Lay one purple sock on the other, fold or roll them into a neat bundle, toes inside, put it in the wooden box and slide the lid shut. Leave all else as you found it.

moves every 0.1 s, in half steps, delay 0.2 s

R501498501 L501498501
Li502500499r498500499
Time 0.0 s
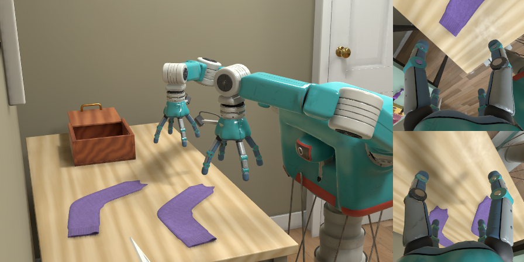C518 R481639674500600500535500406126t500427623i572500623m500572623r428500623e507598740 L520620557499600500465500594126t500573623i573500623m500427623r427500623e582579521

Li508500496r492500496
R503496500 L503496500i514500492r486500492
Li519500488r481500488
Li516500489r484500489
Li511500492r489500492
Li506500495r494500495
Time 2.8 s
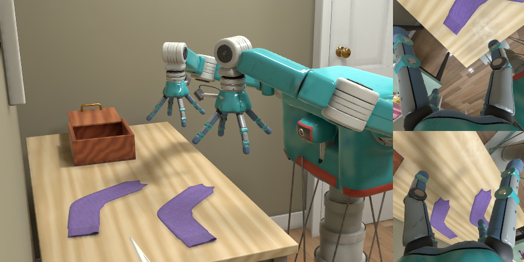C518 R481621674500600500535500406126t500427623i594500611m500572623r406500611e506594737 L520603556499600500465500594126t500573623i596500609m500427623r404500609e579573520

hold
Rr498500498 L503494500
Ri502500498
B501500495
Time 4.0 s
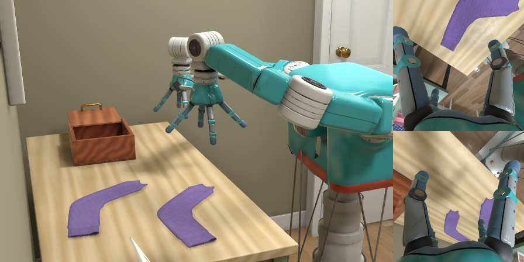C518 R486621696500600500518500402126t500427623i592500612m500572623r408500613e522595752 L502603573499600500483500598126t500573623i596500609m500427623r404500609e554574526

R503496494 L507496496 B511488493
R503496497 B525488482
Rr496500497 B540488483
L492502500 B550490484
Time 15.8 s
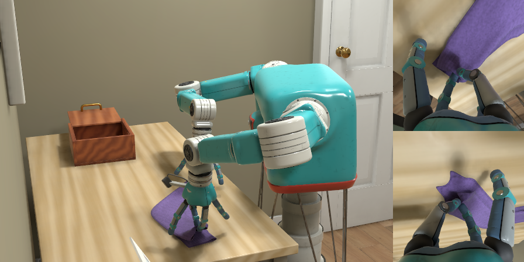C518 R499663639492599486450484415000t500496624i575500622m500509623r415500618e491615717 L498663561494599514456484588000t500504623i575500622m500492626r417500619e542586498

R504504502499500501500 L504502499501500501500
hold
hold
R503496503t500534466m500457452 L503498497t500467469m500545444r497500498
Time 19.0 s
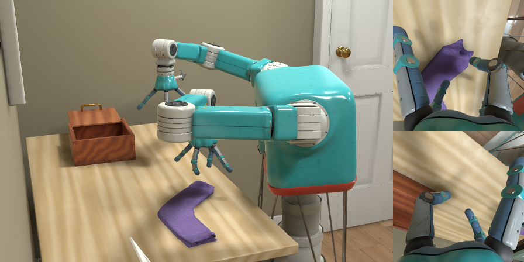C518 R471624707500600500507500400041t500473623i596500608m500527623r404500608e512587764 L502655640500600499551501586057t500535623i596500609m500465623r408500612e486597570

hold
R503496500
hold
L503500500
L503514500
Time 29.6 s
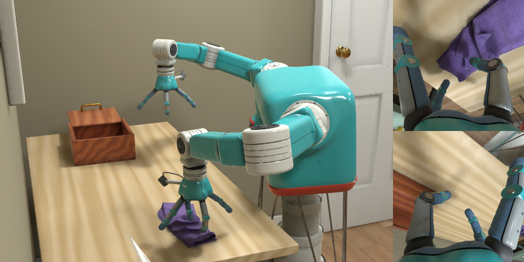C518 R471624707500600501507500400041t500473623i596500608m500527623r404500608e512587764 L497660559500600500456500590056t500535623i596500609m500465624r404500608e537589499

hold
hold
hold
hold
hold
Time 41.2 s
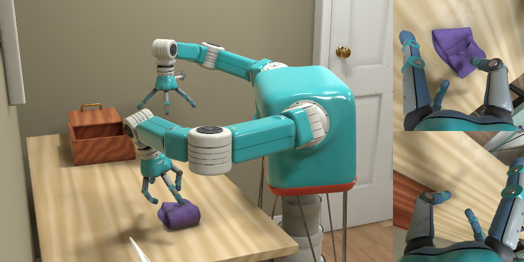C518 R471624707500600501507500400041t500473623i596500608m500527623r404500608e512587764 L476651585527595513585470543057t500535623i590500614m500465623r404500608e506598520

hold
L503508500
L506532500500500503500
L507554499
L507564499
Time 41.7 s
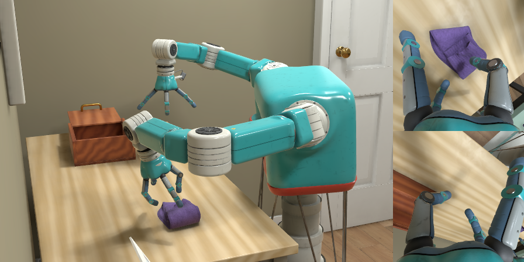C518 R471624707500600501507500400041t500473623i596500608m500527623r404500608e512587764 L477655585527595513586470542057t500535623i590500614m500465623r404500608e506599520

L506560500
L504546502
L504530502
L506518503
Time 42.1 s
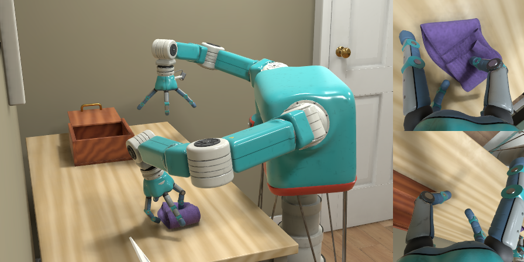C518 R471624707500600501507501400041t500473623i596500608m500527623r404500608e512587764 L477667585526596513586471542056t500536623i590500614m500466622r404500608e506606520

L506512503m500496503
L506506500500502497500m500494504
L506504500m500492505
Lm500491505
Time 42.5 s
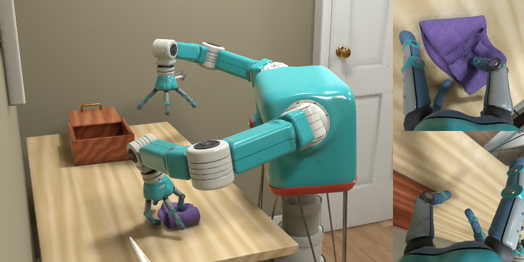C518 R471624707500600501507501400041t500473623i596500608m500527623r404500608e512587764 L477668585525596513586472542053t500536623i590500614m500469620r404500608e506606520

Lm500490504
Lm500489504
Lm500488504
Lm500487504
Lt500495500i506500495m500500503
L508506503m500502502
L511506503t500495500m500503501
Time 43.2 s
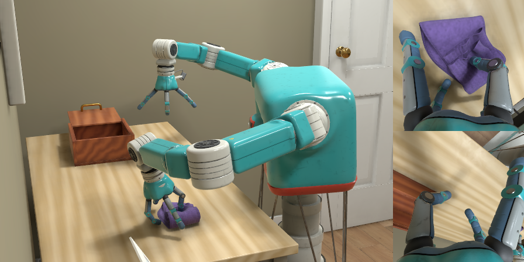C518 R471624707500600500507500400041t500473623i596500608m500527623r404500608e512587764 L477667585525596512586472542054t500536623i590500614m500469622r404500608e506606520

L513504505t500495500m500504501
L514502503t500495500m500504501
L515502505t500495500m500503501
L513502505t500495500m500504501
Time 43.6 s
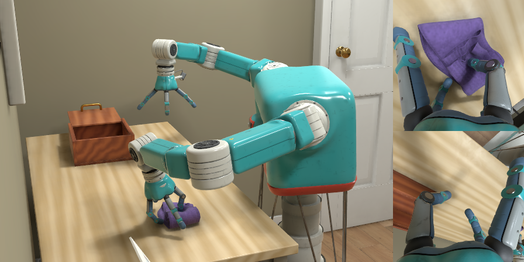C518 R471624707500600501507501400041t500473623i596500608m500527623r404500608e512587764 L478668586525596512586472542042t500530623i595500609m500474622r404500608e506606520

L513502505t500495500m500504500
L513502505t500496500m500504500
L513502505t500496500m500504500
L513502505t500497501
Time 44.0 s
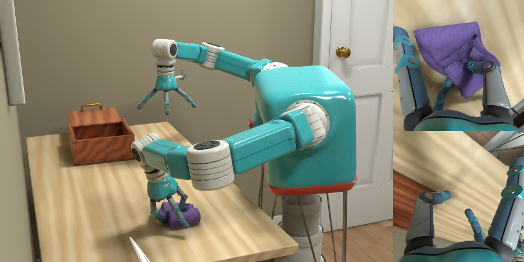C518 R471624707500600501507501400041t500473623i596500608m500527623r404500608e512587764 L480668587526596513586471542030t500523623i596500609m500480623r404500608e506606520

L513502505t500497501m500504501
L513502505t500497501
L514502503t500496500m500505500
L513502502t500496501m500506500
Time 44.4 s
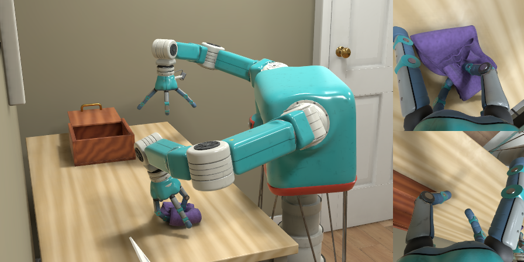C518 R471624707500600501507501400041t500473623i596500608m500527623r404500608e512587764 L482668588526596513586471542023t500518623i596500609m500482623r404500608e506606520

Lt500496500m500506499
L506504500t500502500m500507499
Lt500491495m500517491r501500501
Lt500501500m500503499r501500500
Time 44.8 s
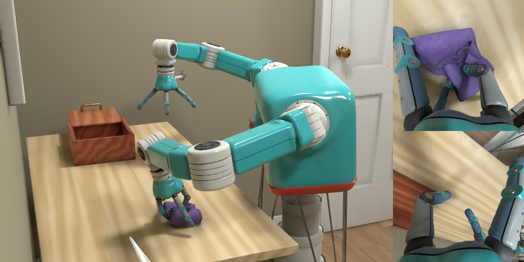C518 R471624707500600501507500400041t500473623i596500608m500527623r404500608e512587764 L483668589526596513586471542017t500514623i596500609m500484624r404500608e506606519

Lt500486493i499500501m500521487r501500501
Lt500475483i497500503m500534471r503500503
L501496499500498500500t500468474i494500505m500542455r505500504
L506484500496488504500t500470475i493500505m500539458r506500505
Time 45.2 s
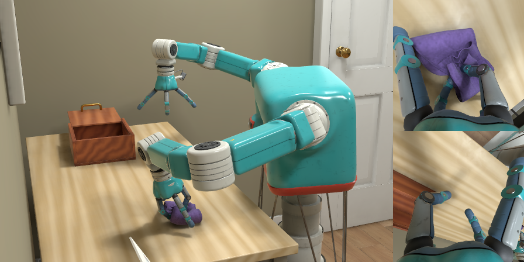C518 R471624707500600500507500400041t500473623i596500608m500527623r404500608e512587764 L483668589526596513586471542013t500514622i596500609m500487623r406500610e506606519

L511470503491478508500i494500504r506500504
L512452510490472510500i495500504r505500504
L508434514490470510500t500472476i494500504r505500503
L498418521490470510500r505500503
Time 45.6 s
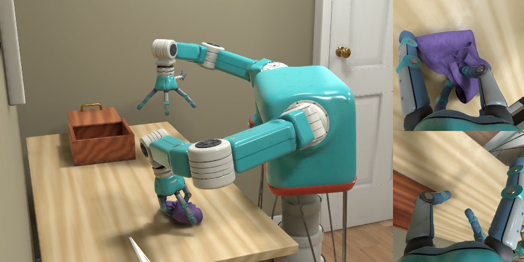C518 R471624707500600501507501400041t500473623i596500608m500527623r404500608e512587764 L484665589523597512583474550007t500511621i588500615m500491621r411500615e507604519

L486408529490470510500r503500502
L469408540490472510500i496500502r504500502
L453416544490472510500i496500502r504500502
L445422546491470508500i496500502r503500501
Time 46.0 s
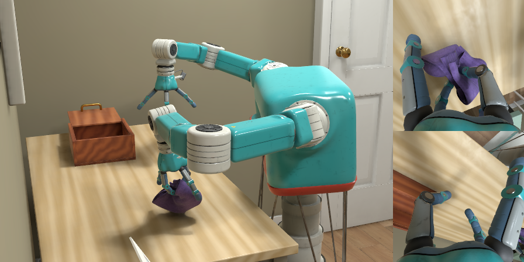C518 R471624707500600501507501400041t500473623i596500608m500527623r404500608e512587764 L484649593513599509571484568006t500510620i583500618m500491621r417500618e505595521

L440428548491470508500i496500502r503500501
L446436545491470511500r503500501e472456564
L453446541491472511500t500473477i497500501r504500502
L462456530493482507500
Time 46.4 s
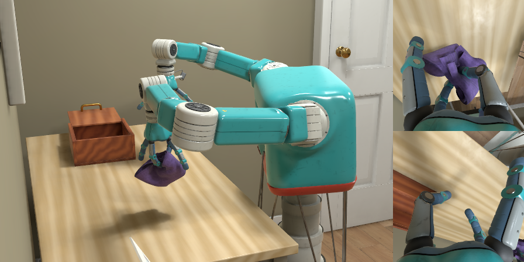C518 R471624707500600501507501400041t500473623i596500608m500527623r404500608e512587764 L470631604505600503554495584006t500510620i578500621m500490621r421500620e496584537

L471466522i498500501
L483478514
L497490506501500501500
hold
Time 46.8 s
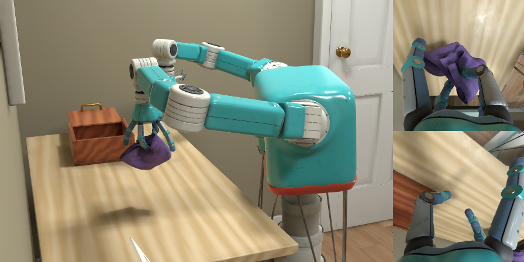C518 R471624707500600501507501400041t500473623i596500608m500527623r404500608e512587764 L463623610501600499544500590006t500510620i576500622m500490621r424500622e493580546

L501498499
hold
hold
hold
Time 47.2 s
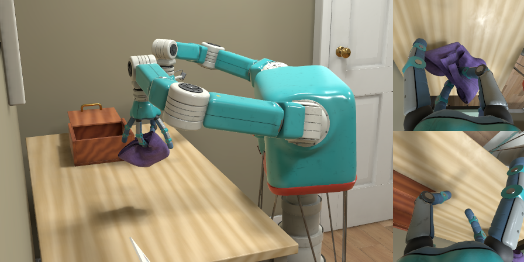C518 R471624707500600501507501400041t500473623i596500608m500527623r404500608e512587764 L462622611500600500544500590006t500510620i575500622m500490621r425500622e493580545

hold
hold
hold
hold
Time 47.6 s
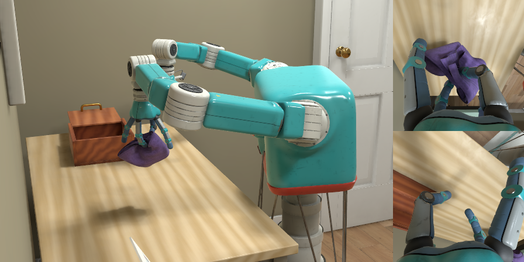C518 R471624707500600501507501400041t500473623i596500608m500527623r404500608e512587764 L462622611500600500544500590006t500510620i575500622m500490621r425500622e493580545

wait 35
B499500499
B493500494
B481500485
R507494499499500501500 B469500475
R510494502 B458500466
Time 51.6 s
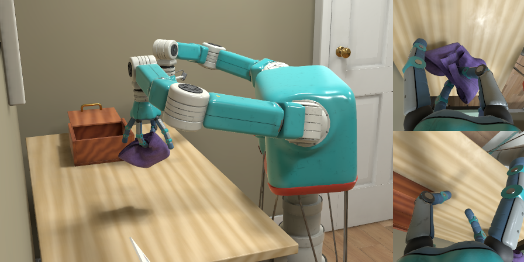C518 R473624708501600501506501400041t500473623i596500608m500527623r404500608e513587764 L463623612501600500545500589006t500510620i575500622m500490621r425500622e494580546

L504496502 B449500455
B442500448
B437500442
B435499437
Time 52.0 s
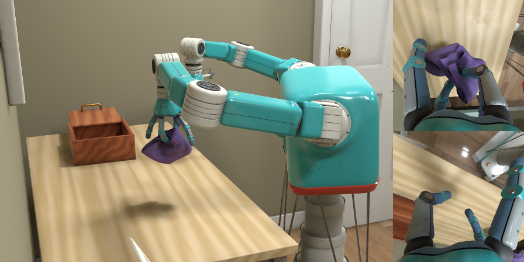C518 R499624714500600500497500400041t500473623i596500608m500527623r404500608e541587767 L481622620500600500553500585006t500510620i575500622m500490621r425500622e504580551

R503496500 B437499433
L499498501 B441498431
B447498431
B456497437
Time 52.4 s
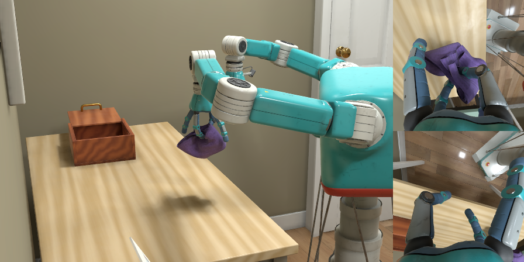C518 R536624719500600500486500401041t500473623i596500608m500527623r404500608e582587767 L506622627500600500562500578006t500510620i575500622m500490621r425500622e521580556

B467496445
B479495453
L497500500
hold
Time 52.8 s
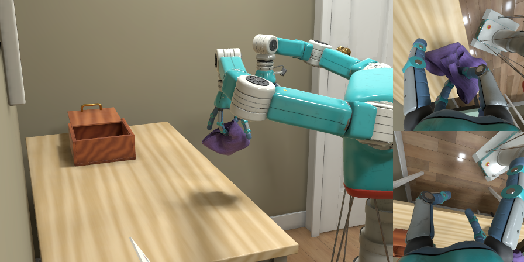C518 R560624722500600500477500403041t500473623i596500608m500527623r404500608e613587765 L523622633500600500569500572006t500510620i575500622m500490621r425500622e532580561

R496500501 L497500500
R497496494 L500498494
L506494495
hold
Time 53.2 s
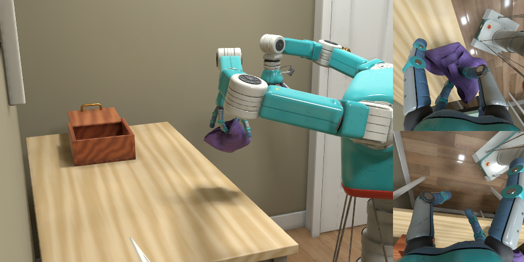C518 R566624726500600500471500404041t500473623i596500608m500527623r404500608e624587766 L523623640500600500573500568006t500510620i575500622m500491621r425500622e530580568

R500500500
hold
hold
hold
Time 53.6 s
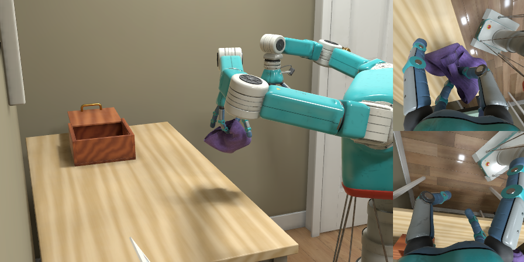C518 R566624726500600500471500404041t500473623i596500608m500527623r404500608e624587765 L523623639500600500573500568006t500510620i575500622m500490621r425500622e530580567

B500500500
hold
hold
hold
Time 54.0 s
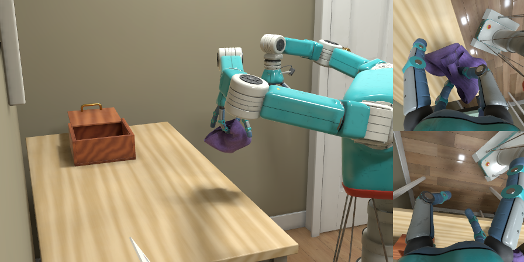C518 R566624726500600500471500404041t500473623i596500608m500527623r404500608e624587765 L524623639500600500573500568006t500510620i575500622m500490621r425500622e530580567

hold
hold
hold
hold
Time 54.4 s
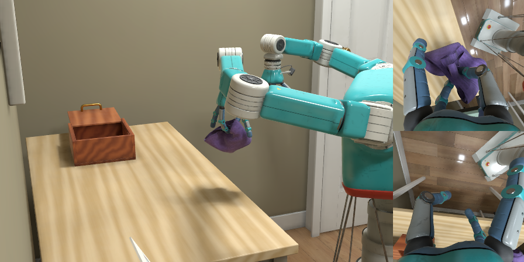C518 R566624726500600500471500404041t500473623i596500608m500527623r404500608e624587765 L524622639500600500573500568006t500510620i575500622m500490621r425500622e530580567

hold
hold
B504500495
B513500484
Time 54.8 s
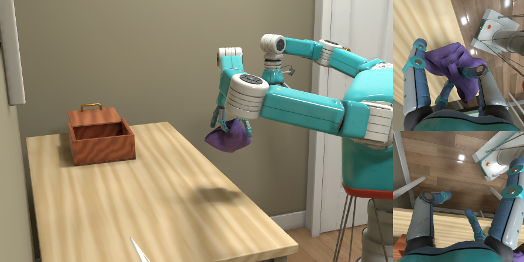C518 R566624726500600500471500404041t500473623i596500608m500527623r404500608e624587765 L524622639500600500573500568006t500510620i575500622m500490621r425500622e530580567

B522499473
L498500504 B531498465
R500500503 B539497460
L499498501 B547496454
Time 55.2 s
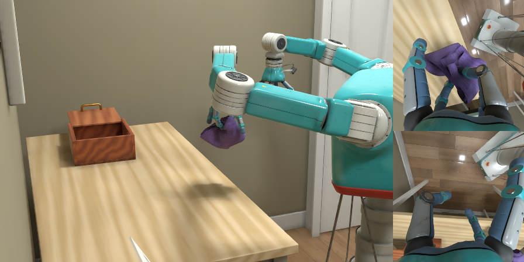C518 R568624736500600500462500408041t500473623i596500608m500527623r404500608e630587770 L518622654500600500579500561006t500510620i575500622m500490621r425500622e516580582

B552494449
B557493446
B559491445
R500498500 B560489445
